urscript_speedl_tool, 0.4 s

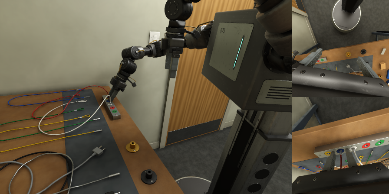R -174 423 849, -45 87 -22, 44 0 -90, 32. L 107 168 613, 0 100 0, 3 0 -100, 110. Base. Camera 1268, 3 43 90, 100 -8 0

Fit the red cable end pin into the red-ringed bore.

speedl(in_tool([-0.015, -0.001, 0.015, 0.00, 0.00, 0.00]), a=5) # right
rq_move(182) # right
speedl(in_tool([0.000, 0.000, 0.000, 0.00, 0.00, 0.00]), a=5) # left
rq_move(0) # left
set_base([0.000, 0.000, 0.000])
